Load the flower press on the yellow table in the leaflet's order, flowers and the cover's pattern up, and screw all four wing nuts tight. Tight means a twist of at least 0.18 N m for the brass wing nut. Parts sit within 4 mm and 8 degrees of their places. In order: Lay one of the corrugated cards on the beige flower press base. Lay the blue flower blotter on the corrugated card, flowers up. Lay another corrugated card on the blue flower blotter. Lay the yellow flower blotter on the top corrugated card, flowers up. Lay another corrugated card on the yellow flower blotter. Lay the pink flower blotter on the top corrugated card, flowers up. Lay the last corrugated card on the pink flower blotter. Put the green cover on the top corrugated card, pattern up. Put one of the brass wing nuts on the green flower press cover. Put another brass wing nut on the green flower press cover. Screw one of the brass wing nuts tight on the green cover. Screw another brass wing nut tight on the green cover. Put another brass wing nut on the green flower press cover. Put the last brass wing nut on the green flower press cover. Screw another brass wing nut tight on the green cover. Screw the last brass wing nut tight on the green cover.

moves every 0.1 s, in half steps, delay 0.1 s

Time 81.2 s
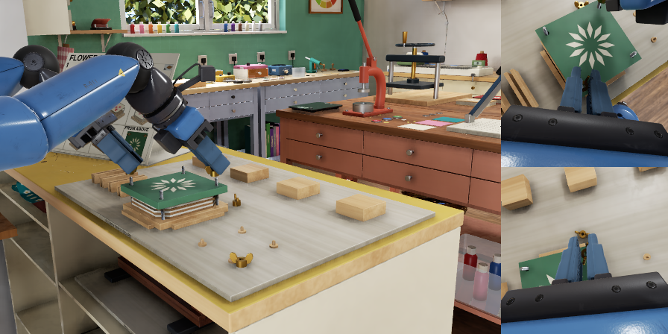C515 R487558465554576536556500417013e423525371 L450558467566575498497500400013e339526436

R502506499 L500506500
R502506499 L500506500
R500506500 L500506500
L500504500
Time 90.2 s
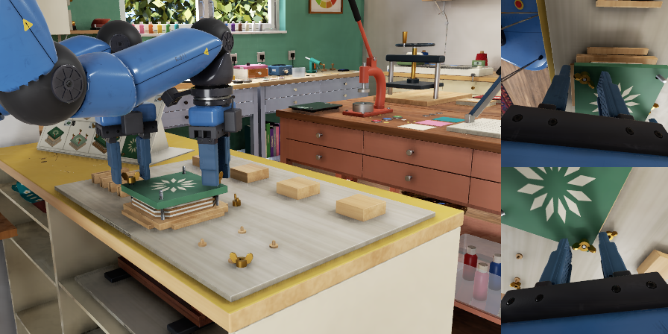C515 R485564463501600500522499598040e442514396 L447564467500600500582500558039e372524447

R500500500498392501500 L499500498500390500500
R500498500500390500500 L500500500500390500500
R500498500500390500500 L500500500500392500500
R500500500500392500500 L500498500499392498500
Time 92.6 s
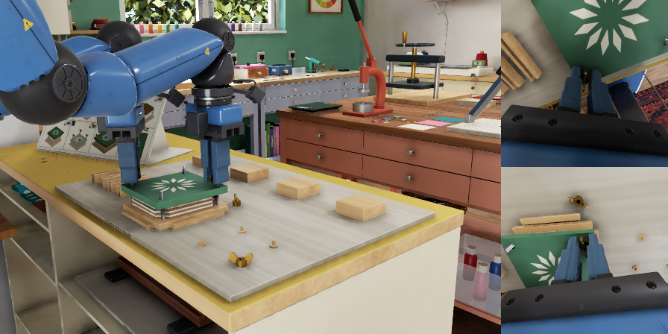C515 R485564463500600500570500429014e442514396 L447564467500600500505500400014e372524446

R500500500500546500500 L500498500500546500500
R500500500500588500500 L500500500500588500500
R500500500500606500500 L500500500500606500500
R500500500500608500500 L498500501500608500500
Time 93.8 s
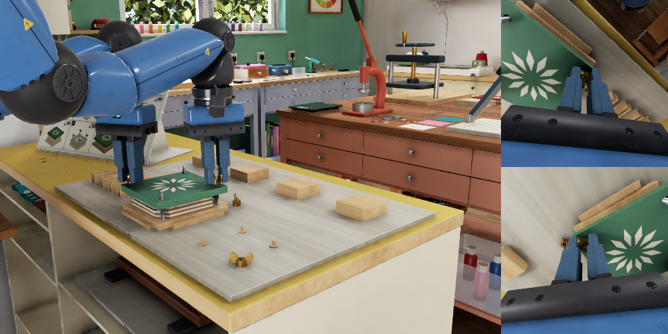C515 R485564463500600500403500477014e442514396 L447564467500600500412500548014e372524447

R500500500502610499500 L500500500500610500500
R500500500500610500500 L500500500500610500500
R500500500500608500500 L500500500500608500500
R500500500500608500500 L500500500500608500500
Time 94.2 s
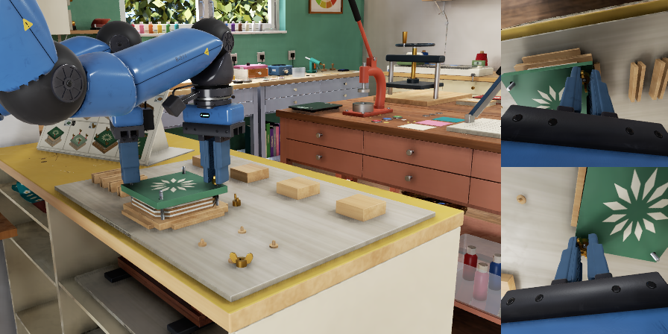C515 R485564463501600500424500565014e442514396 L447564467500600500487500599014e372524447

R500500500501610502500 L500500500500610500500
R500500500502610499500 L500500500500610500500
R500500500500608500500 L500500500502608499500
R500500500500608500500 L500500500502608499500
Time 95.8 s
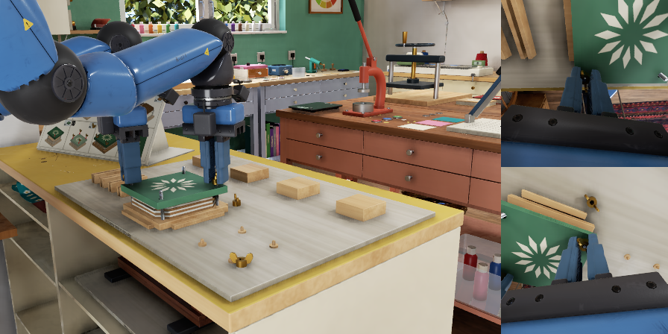C515 R485564463500600500594500465014e442514396 L447564467500600500546500411014e372524447

hold
R500500500500500500526 L500500500500498500526
hold
L500500500500500500500
hold
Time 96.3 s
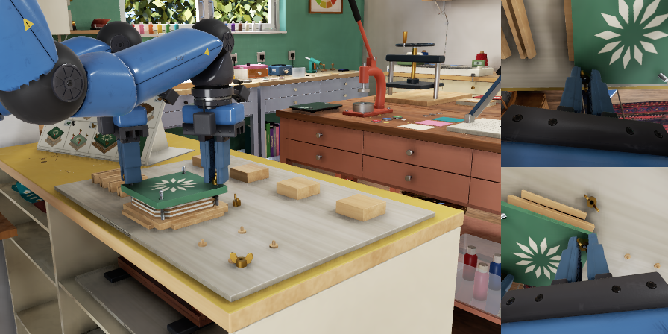C515 R485564463500600500594500465014e442514396 L447564467500600500547500412017e372524447

hold
hold
R499498498500492500500 L499498498500492500500
R499498498500452500500 L499498498500454500500
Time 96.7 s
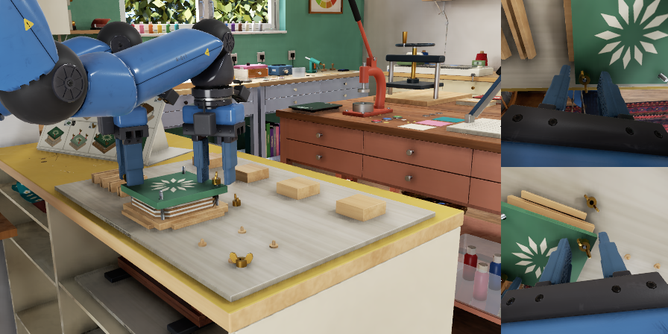C515 R485564463500600500594500465040e442514396 L447564467500600500546500411040e372524447

R500500500500412500500 L498500501500414500500
R500500500500394500500 L498500501500394500500
R500500500500392500500 L500500500500390500500
R500500500500392500500 L500500500500392500500
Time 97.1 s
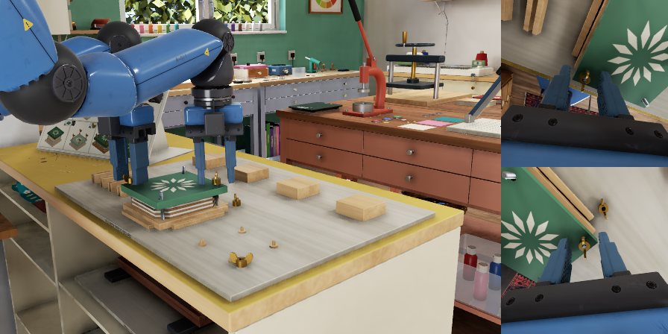C515 R485564463500600500598500520040e442514396 L447564467500600500586500449040e372524447

R500500500500392500500 L500498500500392500500
R500500500500390500500 L500498500500390500500
R500498500500390500500 L500500500500390500500
R499498498500390500500 L500500500500390500500
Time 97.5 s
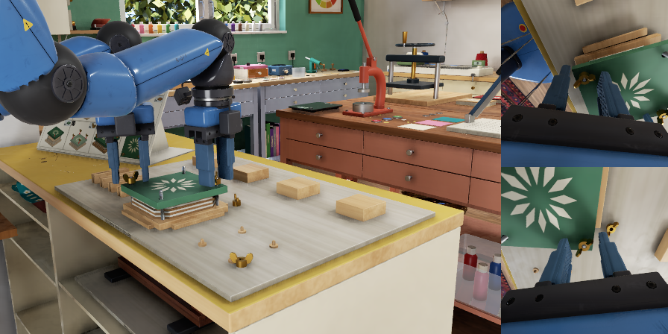C515 R485564463500600500551499586040e442514396 L447564467500600500595500530040e372524447

R500500500500392500500 L500500500498392501500
R498500501499392498500 L499500498498392501500
R498498501499392498500 L499500498500392500500
R499500498498390501500 L500498500500390500500
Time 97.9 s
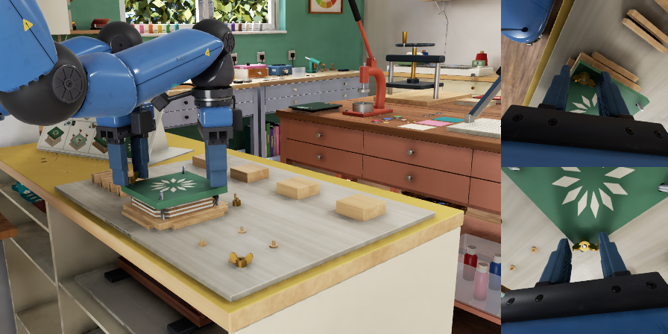C515 R485564463501600501471500596040e442514396 L447564467500600500542500591040e372524447

R500500500498390501500 L500498500500390500500
R500500500500392500500 L500500500500392500500
R500498500500392500500 L500500500500392500500
R500498500500392500500 L500500500500390500500
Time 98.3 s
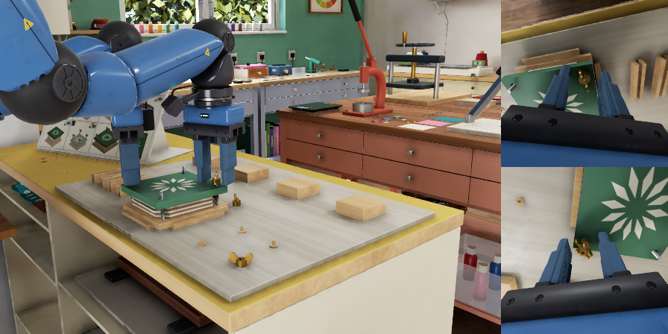C515 R485564463500600500406500533040e442514396 L447564467500600500452500588040e372524447

R500500500499390498500 L500500500500390500500
R500500500499390498500 L500498500500392500500
R499500498500392500500 L500498500499392498500
R499500498500392500500 L500500500499392498500
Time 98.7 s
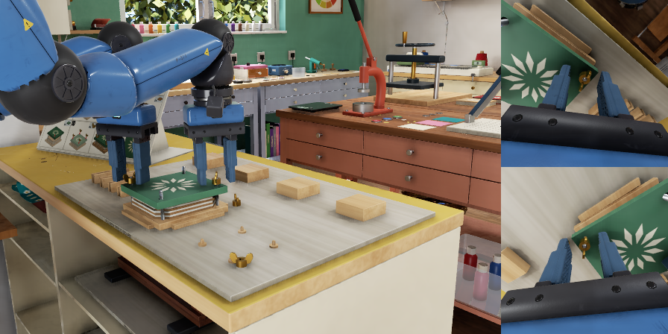C515 R485564463501600500408500461040e442514396 L447564467500600500405500533040e372524447

R500500500500392500500 L499500498500392500500
R500498500500392500500 L499500498500392500500
R500498500500390500500 L500500500500390500500
R500500500500390500500 L500500500500390500500
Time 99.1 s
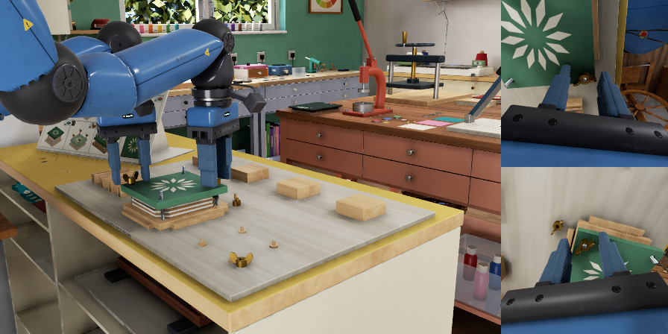C515 R485564463500600500466500406040e442514396 L447564467500600500412500452040e372524447

R500500500500392500482 L500498500500392500482
R500500500500392500500 L500498500500392500500
R500498500499398498500 L500500500500398500500
R500498500500436500500 L500500500500436500500
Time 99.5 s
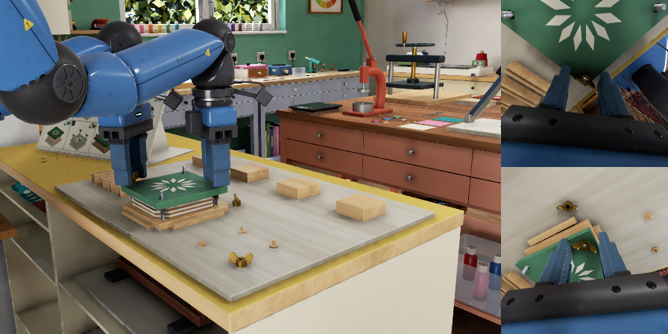C515 R485564463500600500548500412040e442514396 L447564467500600500477500403037e372524447

hold
R500500500
R500500500502500499490 L500500500500500500489
hold
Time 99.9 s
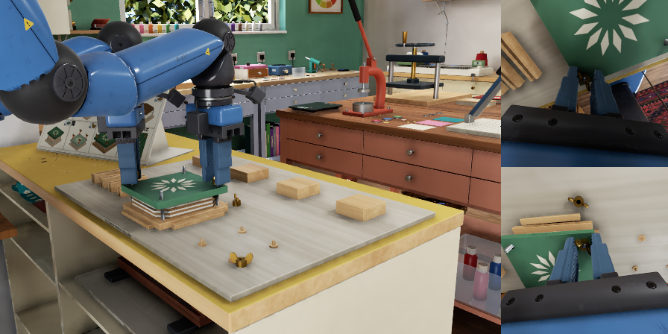C515 R485564463500600500570500429016e442514396 L447564467500600500505500400016e372524447

R500500500500508500497 L497500499500508500500
R500500500500548500500 L497500499500548500500
R500500500500588500500 L497500499500588500500
R500500500500606500500 L497500499500606500500
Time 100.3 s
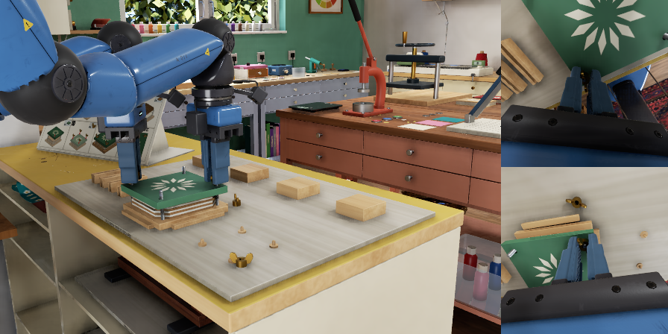C515 R485564463500600501558500419014e442514396 L447564467500600500490500401014e372524447

R500500500500608500500 L498500501500610500500
R500500500500608500500 L498500501500610500500
R500500500500610500500 L498500501500610500500
R500500500500610500500 L498500501501610502500
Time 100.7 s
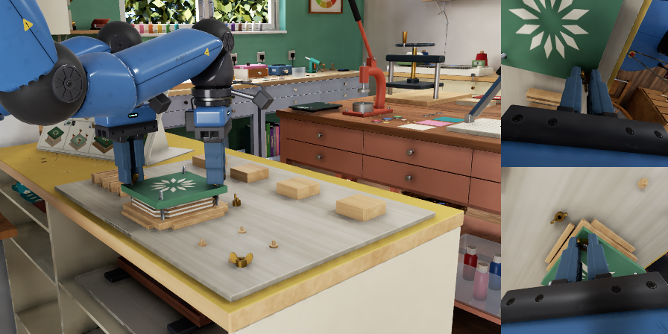C515 R485564463500600500481500402014e442514396 L447564467501600500420500440014e372524447

R500500500500610500500 L498500501503608501500
R500500500500608500500 L500500500500608500500
R500500500500608500500 L500500500500610500500
R500500500503610501500 L500500500500610500500
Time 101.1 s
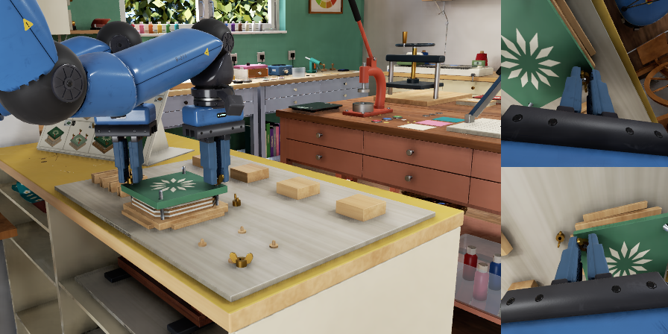C515 R485564463501600500414500448014e442514396 L447564467500600500402500519014e372524447

R500500500503610501500 L500500500500610500500
R500500500500608500500 L500500500500608500500
R500500500500610500500 L500500500500608500500
R500500500500610500500 L502500499500610500500
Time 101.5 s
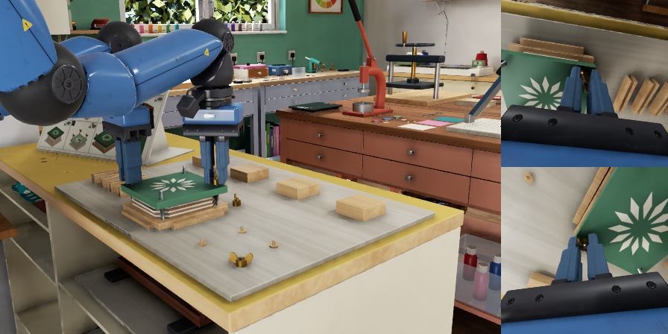C515 R485564463500600500404500529014e442514396 L447564467500600500448500585014e372524447

R500500500500608500500 L502500499500610500500
R500500500500608500500 L502500499500610500500
R500500500503610501500 L502500499500610500500
R500500500503610501500 L502500499500608500500
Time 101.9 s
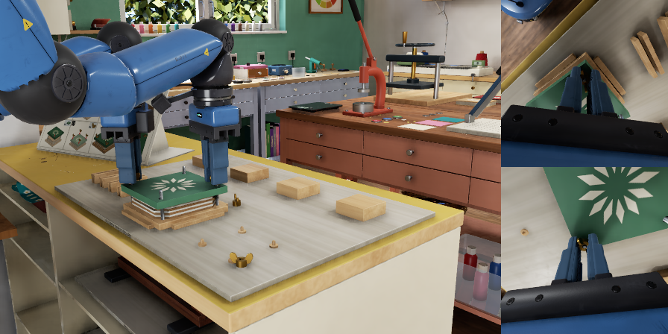C515 R485564463501600500457501590014e442514396 L447564467500600500529500596014e372524447

R500500500500610500500 L501500497500608500500
R500500500500608500500 L501500497500610500500
R500500500500608500500 L502500499500610500500
R500500500500608500500 L500500500500608500500
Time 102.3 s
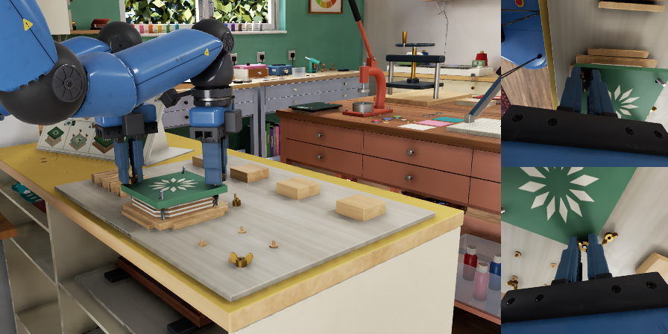C515 R485564463500600500538500592014e442514396 L447564467500600500590500543014e372524447

R500500500500610500500 L499500498500608500500
R500500500502610499500 L499500498500610500500
R500500500502608499500 L499500498500610500500
R500500500500608500500 L499500498500608500500
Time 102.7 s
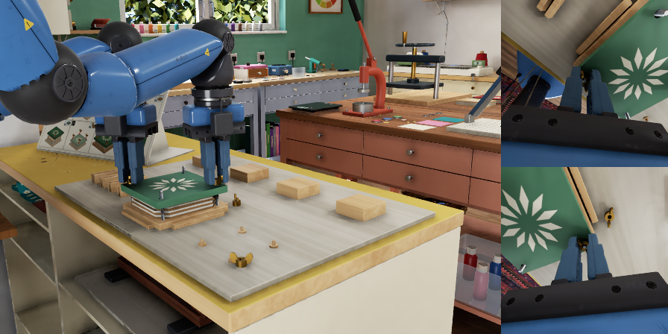C515 R485564463501600500597499524014e442514396 L447564467500600500588500453014e372524447

R500500500500602500500 L499500498500602500500
R500500500502564499500 L500500500500564500500
R500500500502522499500
hold
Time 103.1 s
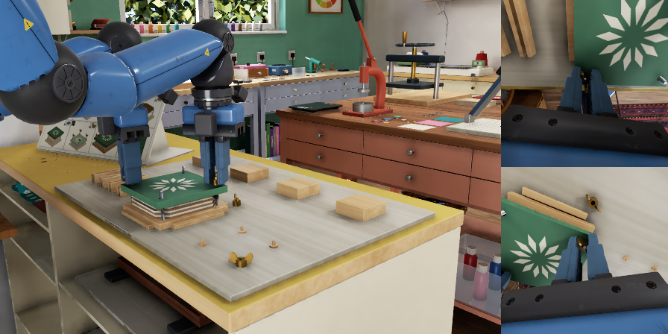C515 R485564463501600500594500466014e442514396 L447564467500600500547500412014e372524446

L498500501500500500500
hold
hold
R500500500500500500526 L498500501500500500526
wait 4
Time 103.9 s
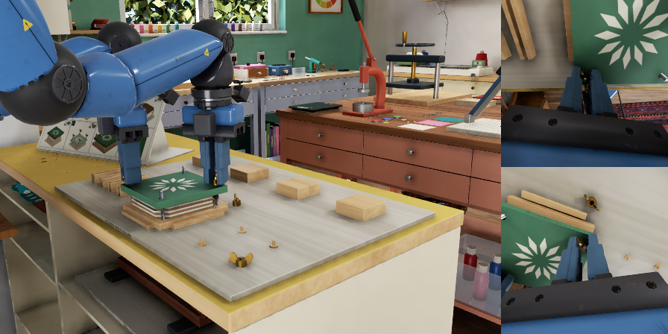C515 R485564463501600500594500465014e442514396 L447564467501600500546500411014e372524447

hold
hold
hold
R499500498500492500500 L501500497500492500500
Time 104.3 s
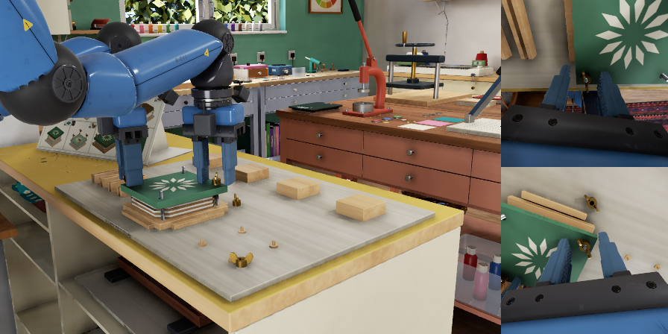C515 R485564463501600500594500465040e442514396 L447564467500600500546500411040e372524447

R499500498500454500500 L499500498500454500500
R500500500500412500500 L500498500500412500500
R500498500500394500500 L500498500500394500500
R500498500500392500500 L500500500500392500500
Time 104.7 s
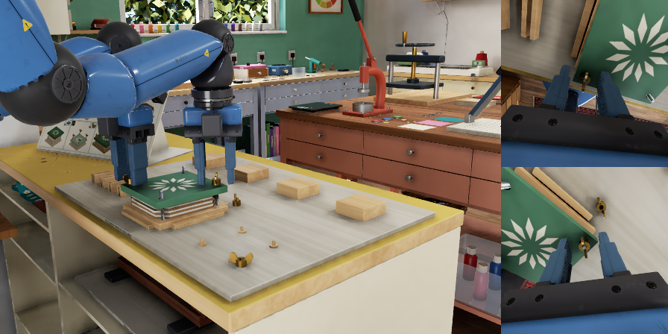C515 R485564463500600501600500510040e442514396 L447564467500600500580500441040e372524446

R500500500498392501500 L500500500500390500500
R500500500499390498500 L500500500500390500500
R498498501500390500500 L500500500500392500500
R497500499500392500500 L500500500500392500500
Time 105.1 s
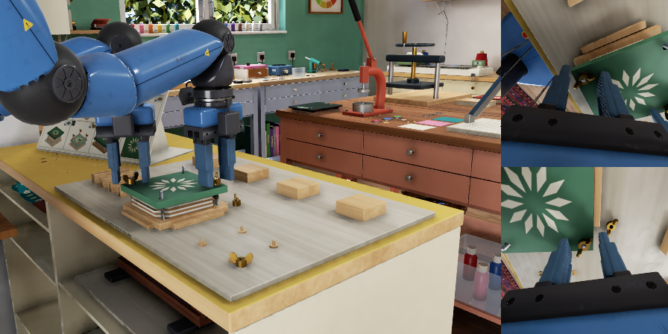C515 R485564463501600500560499580040e442514396 L447564467500600500598500520040e372524446

R500500500500392500500 L500498500499392498500
R500500500500392500500 L500498500499392498500
R500498500500390500500 L498500501498390501500
R500500500499390498500 L500500500498390501500
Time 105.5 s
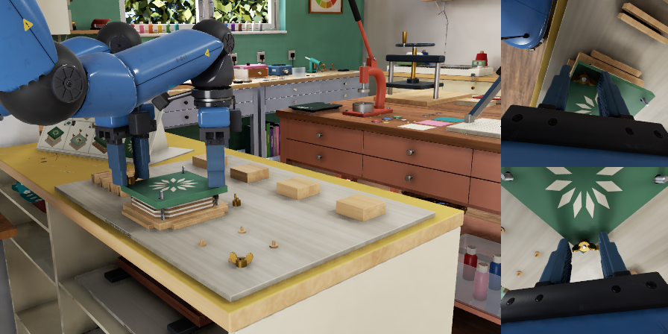C515 R485564463500600501481499598040e442514396 L447564467501600500551500586040e372524446

R500500500499392498500 L499500498500390500500
R499500498500392500500 L499500498500392500500
R499498498500390500500 L500500500500392500500
R500498500499390498500 L500498500500390500500
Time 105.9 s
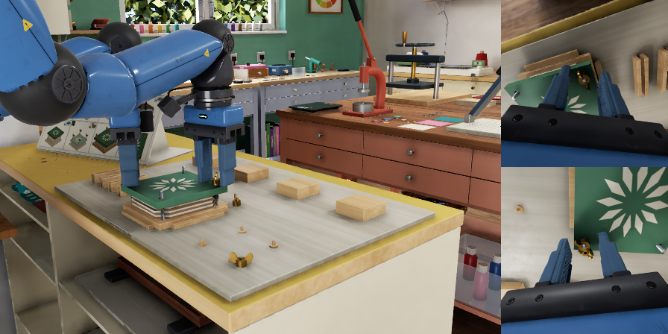C515 R485564463500600501414500552040e442514396 L447564467500600500471500596040e372524446

R500500500499392498500 L500498500500390500500
R500500500498392501500 L500500500500392500500
R500500500498392501500 L500500500499392498500
R500498500500392500500 L500500500499392498500
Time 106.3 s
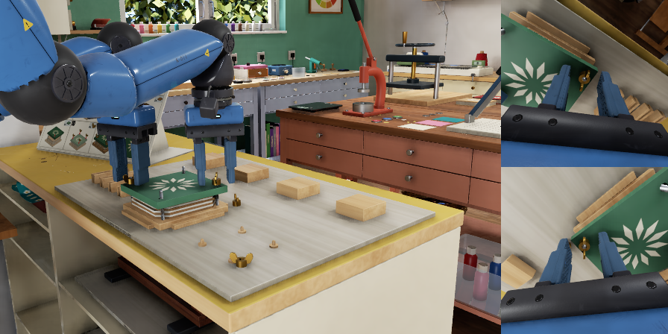C515 R485564463500600500404500471040e442514396 L447564467500600500409500542040e372524447

R500500500500390500500 L500500500500392500500
R500500500500390500500 L499498498500390500500
R500498500500392500500 L499498498500390500500
R499498498500392500500 L500500500500392500500
